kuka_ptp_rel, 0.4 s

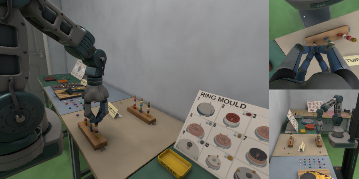R joints 96 -116 -2 131 0 51 -8, 298 -77 132, 0 0 -100, 89 46 0, 7, tips 0 -13 157, 14 0 157, 0 14 156, -13 0 157. Torso joints 571. Base. Camera 80 -560 442, 64 71 -31, 76 -65 7

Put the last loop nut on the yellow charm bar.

PTP_REL {A1 7.62, A2 -5.57, A3 4.13, A4 -4.76, A5 0.01, A6 0.93, A7 48.12}
GRIP(0.0)
SET_middle({middle_x 0.0, middle_y 1.5, middle_z 0.8})
SET_ring({ring_x 1.0, ring_y 0.0, ring_z -0.1})
